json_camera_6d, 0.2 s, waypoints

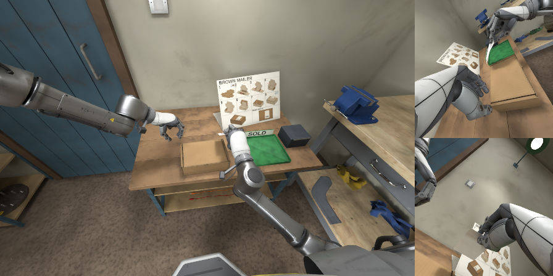R 89 -18 670, -13 -27 95, -8 -96 -28, 0, tips 18 44 133, 26 56 135, 7 57 134, -11 46 60. L -152 -6 706, 7 66 75, -87 41 -27, 28, tips 15 -28 134, 26 -73 135, 7 -73 135, -11 -44 71. Base. Head -9 46. Camera 667, 0 -69 -72
{"right": {"position": [0.089, -0.018, 0.670], "rotation": [-0.988, 0.117, -0.106, -0.083, -0.956, -0.281], "gripper": 0.000, "thumb": [0.018, 0.044, 0.133], "index": [0.026, 0.056, 0.135], "middle": [0.007, 0.057, 0.134], "ring": [-0.011, 0.046, 0.060]}, "left": {"position": [-0.152, -0.006, 0.706], "rotation": [0.487, 0.631, -0.605, -0.870, 0.409, -0.274], "gripper": 0.028, "thumb": [0.015, -0.028, 0.134], "index": [0.026, -0.073, 0.135], "middle": [0.007, -0.073, 0.135], "ring": [-0.011, -0.044, 0.071]}, "base": [0.000, 0.000, 0.000], "head": [-0.165, 0.799]}

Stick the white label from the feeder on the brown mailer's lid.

{"right": {"position": [0.038, -0.004, 0.675], "rotation": [-0.987, 0.119, -0.111, -0.084, -0.957, -0.279], "gripper": 0.000, "thumb": [0.015, 0.054, 0.130], "index": [0.024, 0.050, 0.132], "middle": [0.006, 0.052, 0.132], "ring": [-0.011, 0.046, 0.060]}, "left": {"position": [-0.152, -0.006, 0.706], "rotation": [0.486, 0.631, -0.605, -0.871, 0.409, -0.274], "gripper": 0.028, "thumb": [0.015, -0.028, 0.134], "index": [0.026, -0.073, 0.135], "middle": [0.007, -0.073, 0.135], "ring": [-0.011, -0.043, 0.071]}, "base": [0.000, 0.000, 0.000], "head": [-0.165, 0.799]}
